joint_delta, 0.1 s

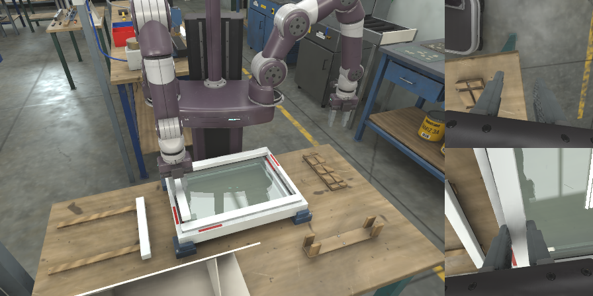R joints -15 23 30 115 1 9 -3, 367 -106 109, 7 2 -100, -30 95 0, 25. L joints 100 23 28 114 -1 15 -99, 6 501 119, -1 1 -100, 1 100 1, 44. Torso joints 770. Base. Camera 975 41 741, -79 -1 -61, 0 100 -1

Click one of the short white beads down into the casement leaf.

R503515499490497518501476 L500499500501500499501500 B500500500
